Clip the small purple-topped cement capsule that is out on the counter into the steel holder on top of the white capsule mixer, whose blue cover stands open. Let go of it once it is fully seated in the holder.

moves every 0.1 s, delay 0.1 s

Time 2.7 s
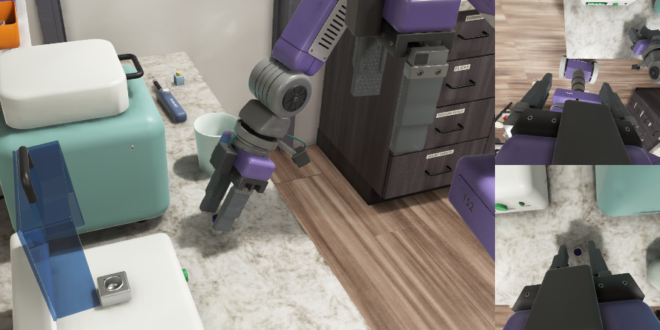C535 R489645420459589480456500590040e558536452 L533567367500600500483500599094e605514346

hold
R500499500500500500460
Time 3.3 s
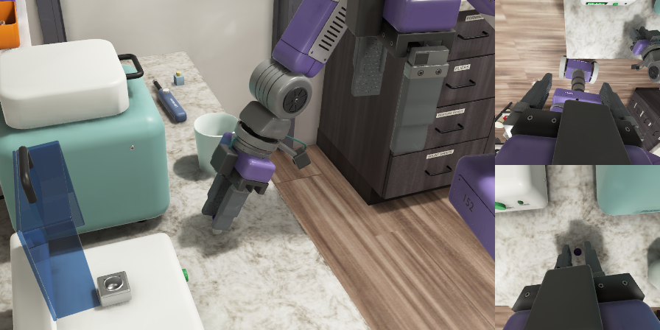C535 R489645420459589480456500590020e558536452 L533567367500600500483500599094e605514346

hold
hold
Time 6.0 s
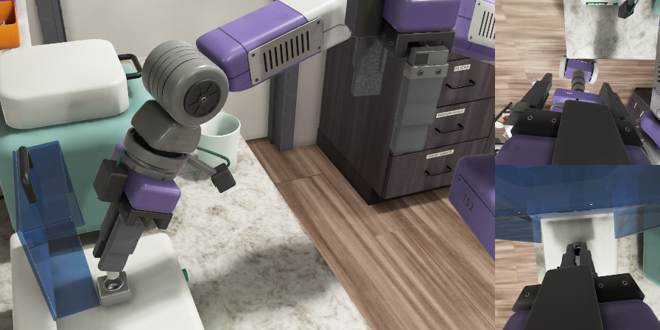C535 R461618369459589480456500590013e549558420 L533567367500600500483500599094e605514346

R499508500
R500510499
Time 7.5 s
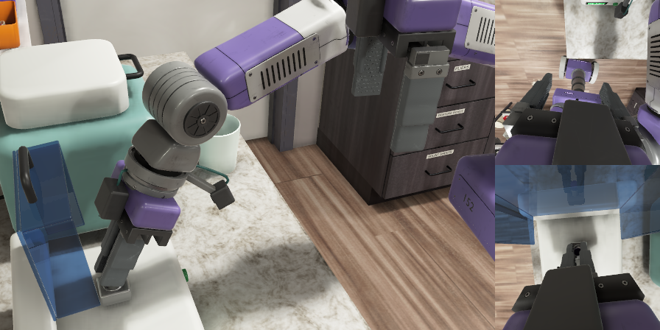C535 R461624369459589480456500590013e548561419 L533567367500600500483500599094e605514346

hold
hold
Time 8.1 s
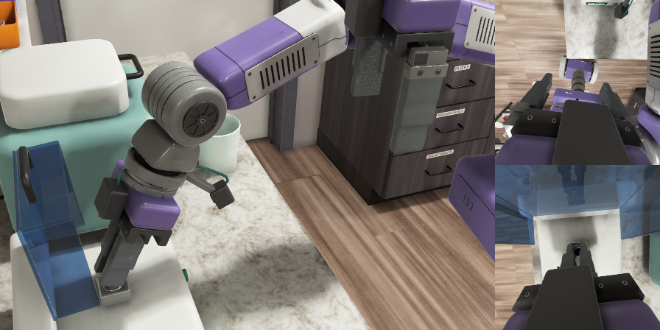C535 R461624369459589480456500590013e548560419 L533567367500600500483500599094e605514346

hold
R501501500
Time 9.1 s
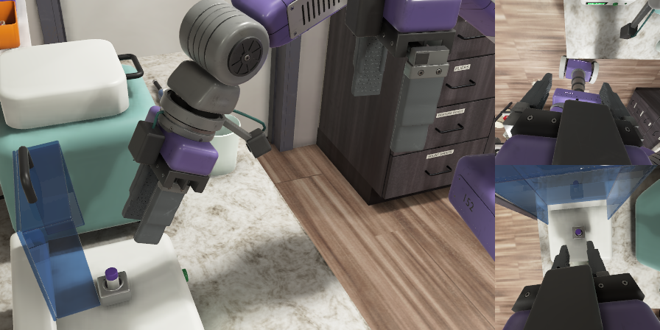C535 R472607374459589480456500590036e556542426 L533567367500600500483500599094e605514346

R515491505
R507496502
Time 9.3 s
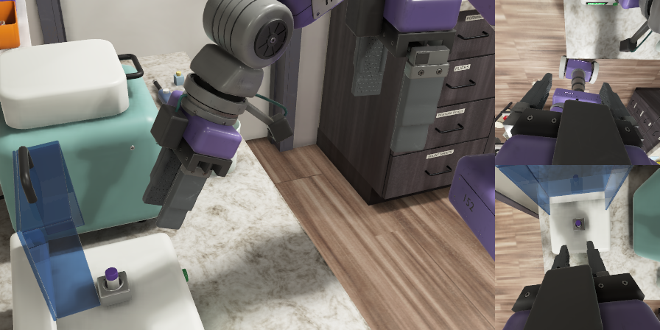C535 R477604375459589480456500590036e560535429 L533567367500600500483500599094e605514346

hold
hold
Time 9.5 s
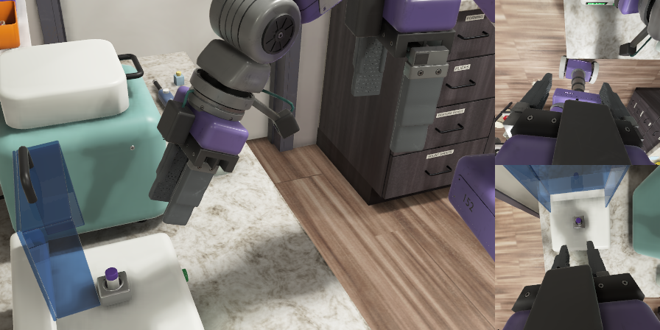C535 R478603376459589480456500590036e562534430 L533567367500600500483500599094e605514346

hold
hold
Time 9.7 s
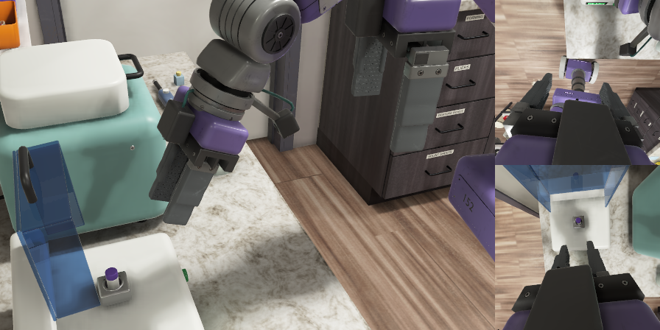C535 R478603376459589480456500590036e562534430 L533567367500600500483500599094e605514346

hold
hold
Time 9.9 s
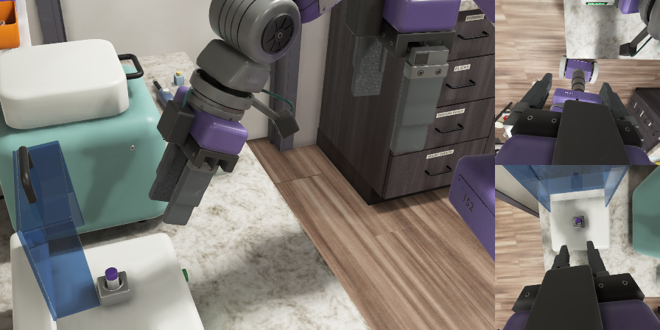C535 R478603376459589480456500590036e562534430 L533567367500600500483500599094e605514346

hold
hold
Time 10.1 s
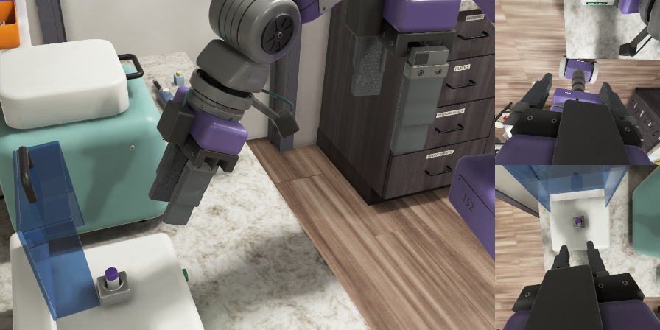C535 R478603376459589480456500590036e562534430 L533567367500600500483500599094e605514346

hold
hold
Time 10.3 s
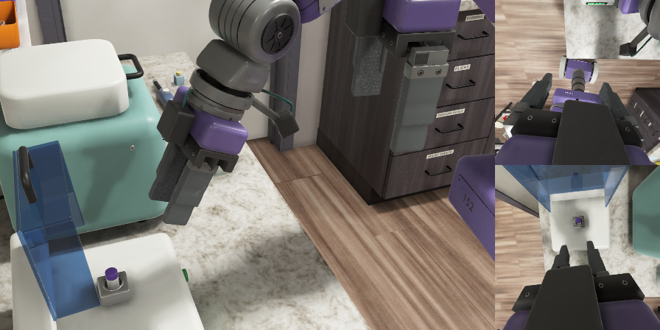C535 R478603376459589480456500590036e562534430 L533567367500600500483500599094e605514346

done
